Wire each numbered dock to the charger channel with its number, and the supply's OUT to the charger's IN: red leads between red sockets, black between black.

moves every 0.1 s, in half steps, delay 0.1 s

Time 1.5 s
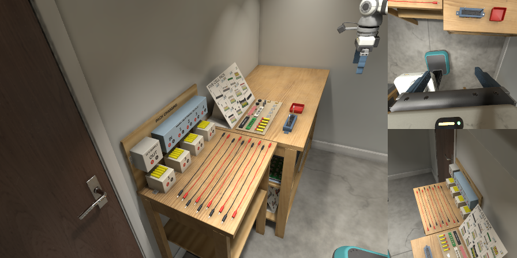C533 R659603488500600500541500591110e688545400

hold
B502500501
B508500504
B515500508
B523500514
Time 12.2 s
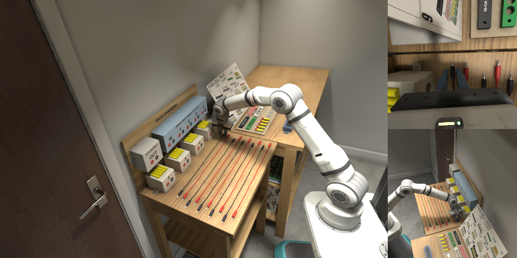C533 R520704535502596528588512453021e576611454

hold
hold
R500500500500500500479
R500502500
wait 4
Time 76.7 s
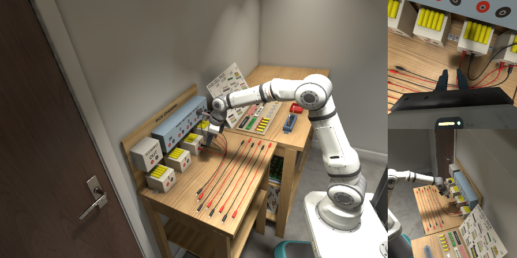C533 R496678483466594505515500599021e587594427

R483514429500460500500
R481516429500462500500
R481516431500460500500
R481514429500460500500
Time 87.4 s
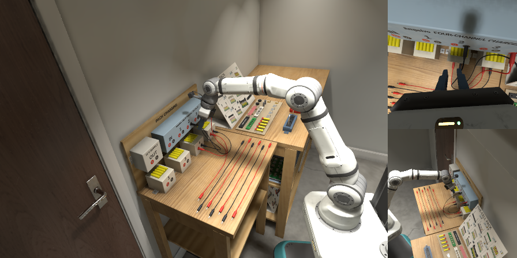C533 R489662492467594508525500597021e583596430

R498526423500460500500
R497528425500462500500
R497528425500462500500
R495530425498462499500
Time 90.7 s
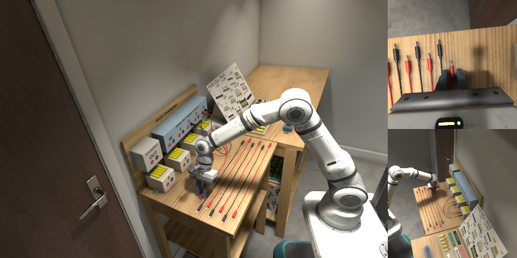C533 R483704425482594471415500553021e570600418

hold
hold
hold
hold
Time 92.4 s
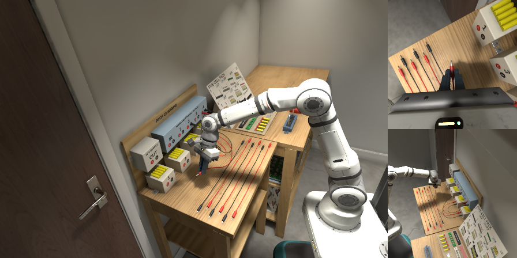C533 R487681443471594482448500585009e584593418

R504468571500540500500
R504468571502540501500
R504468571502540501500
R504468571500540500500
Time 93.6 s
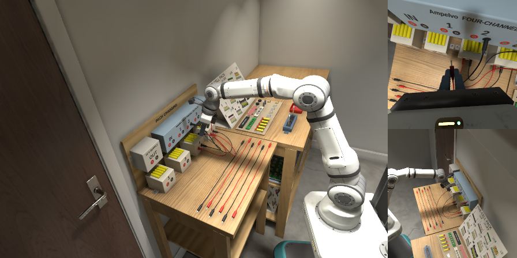C533 R490661487467594511532500595009e585595428

R475500557500534500500
R464512545502528501500
R466516533502520501500
R474514521500510500500
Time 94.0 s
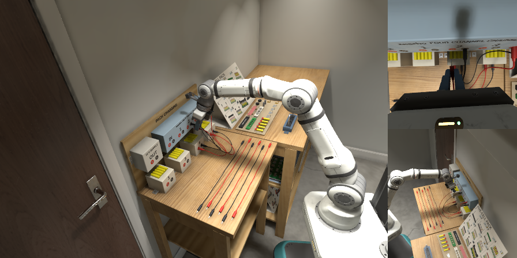C533 R484663497471594517551500586009e577600433

R484508511500504500500
R492504504
hold
hold
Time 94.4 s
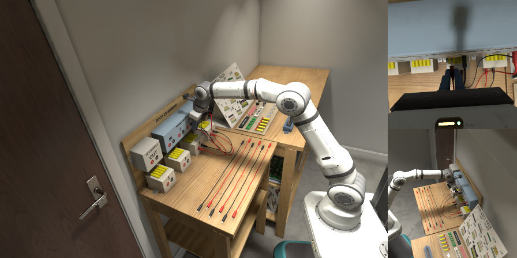C533 R482664499471594518552500585009e575602435

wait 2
R495498503
R489498507
R484500510
R484502510
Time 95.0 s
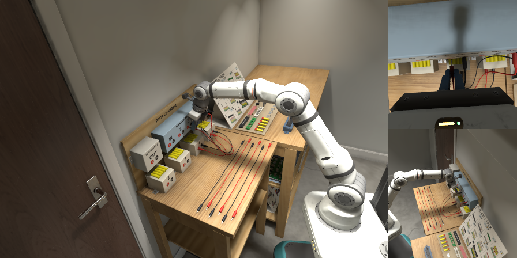C533 R480664499471594518552500585009e574603435

R484500510
R482500511
R479502512
R479502512
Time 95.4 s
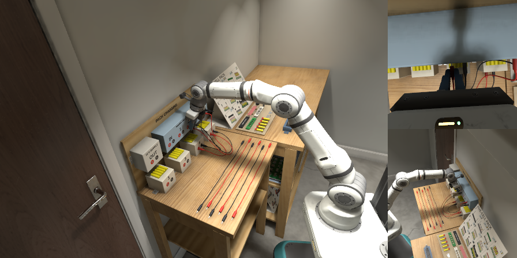C533 R478664501472594517552500585009e570605437

R479502512
R482502511
R484502510503500505500
hold
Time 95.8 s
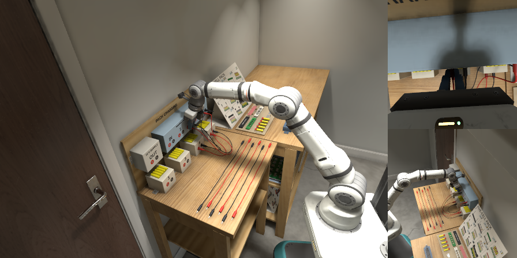C533 R477664501473595517552500585009e568607439

R492502506
R500502500
hold
hold
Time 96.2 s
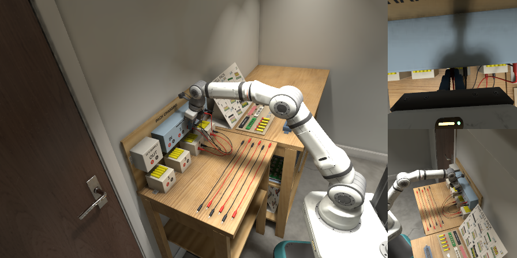C533 R477664501471594518552500585009e570606438

hold
R500500500500500500512
hold
hold
hold
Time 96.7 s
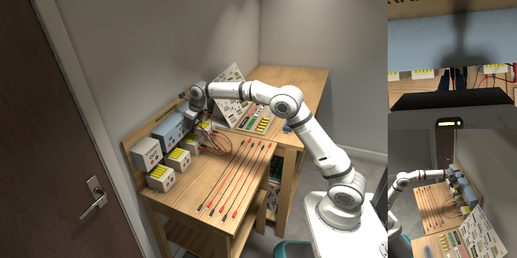C533 R477664501471594518552500585021e570606438

R503496499
R503490497
R513484494500504500500
R525478487500510500500
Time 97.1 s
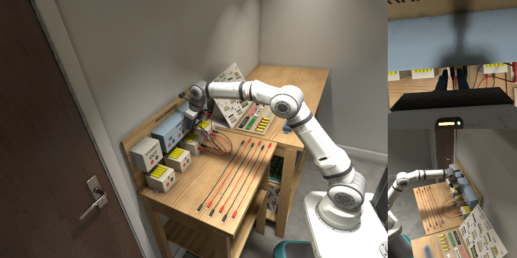C533 R477663501471594518553500585021e571605437

R540480481500518500500
R552486481500526500500
R559498488500532500500
R564508496500536500500
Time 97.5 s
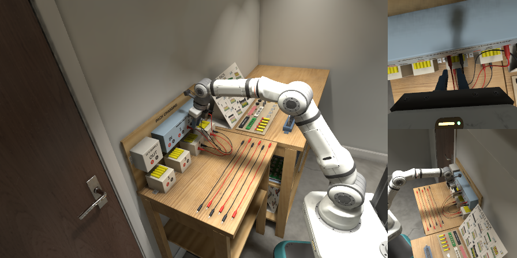C533 R484660498473594521562500578021e577600433

R564518504500538500500
R565522508498540499500
R564524510498540499500
R563524512500540500500
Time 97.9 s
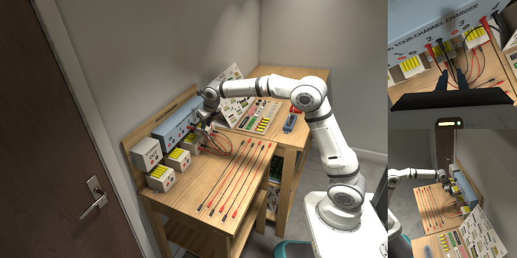C533 R499664498480594528583501555021e586594428

R563524512501538498500
R562526510501538498500
R562528510500538500500
R562530510500540500500
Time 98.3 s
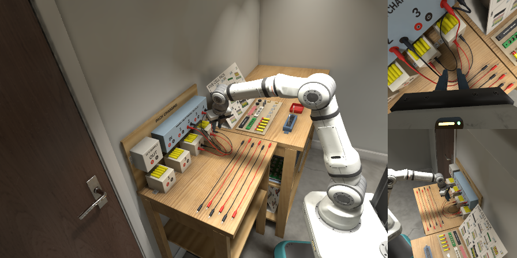C533 R513669501489594533595500530021e591592426

R560530509498540499500
R560532511499540497500
R562530510500538500500
R560530509500538500500
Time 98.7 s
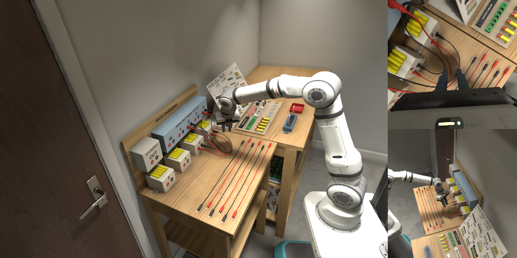C533 R524675503498594534600500505021e593591426

R558532509500540500500
R553538511501540498500
R544544512501538498500
R535550514500538500500
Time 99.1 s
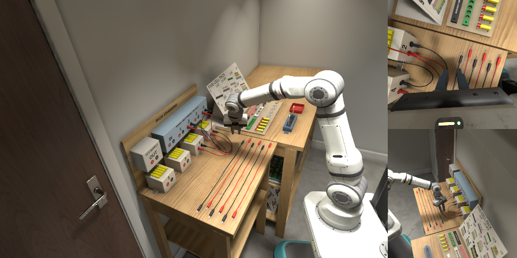C533 R537683505509594533596500473021e594591428

R526554517500536500500
R518552516500530500500
R511542512500522500500
R508528509500514500500
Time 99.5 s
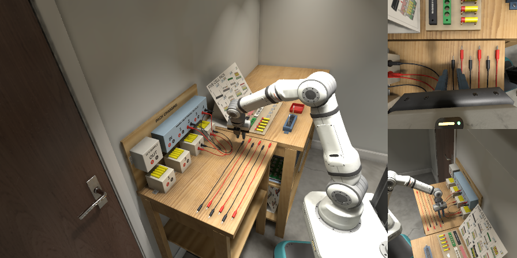C533 R542694508516594530587500451021e590594433

R505516504500508500500
hold
hold
hold
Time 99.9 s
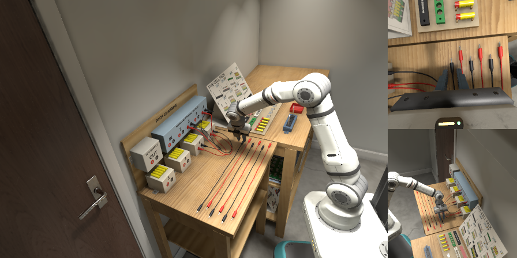C533 R543697509518594529584500446021e589595435

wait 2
R501508503
R503518505
R505528510
R507532511
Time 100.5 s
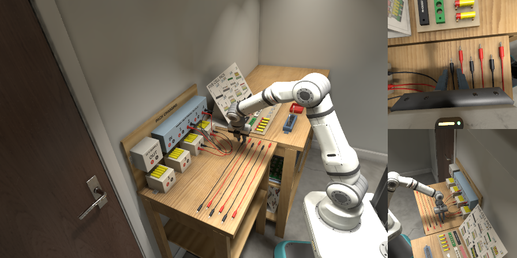C533 R543699510518594529585500447021e588596436

R506526508
R503514505
R501506503
R502502501
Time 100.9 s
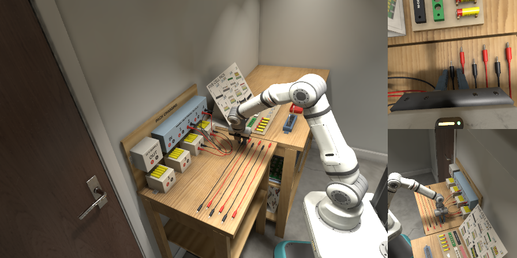C533 R544704511518594529585500447021e587597438

hold
R500500500500500500479
hold
hold
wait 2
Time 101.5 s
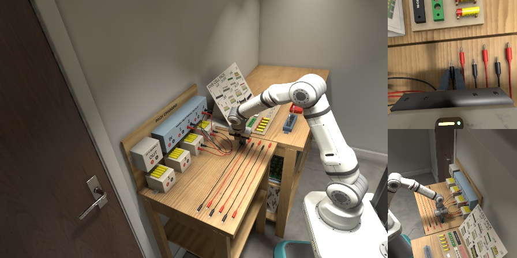C533 R544704511518594529585500447010e587597438

hold
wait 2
R501494498500498500500
R497486495500496500500
R494472492500492500500
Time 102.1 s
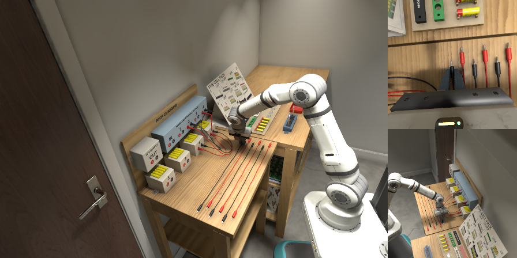C533 R544703511517594529585500448010e588597437

R491458489500484500500
R488444486500476500500
R485438482500468500500
R482438484500464500500
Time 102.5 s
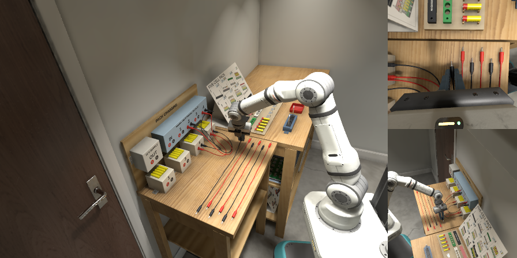C533 R541692508513594532593500462010e592593431

R479440487500460500500
R473446493500460500500
R466454501500460500500
R461462510500460500500
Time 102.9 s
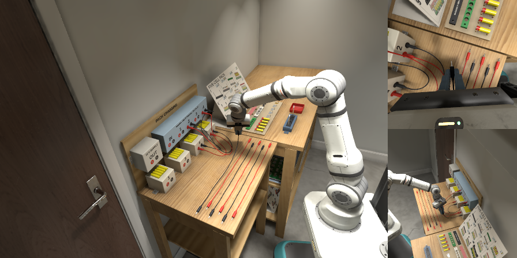C533 R536681506503594534600500490010e596590427

R457464515500460500500
R455466515500460500500
R453468514500460500500
R453468514500460500500
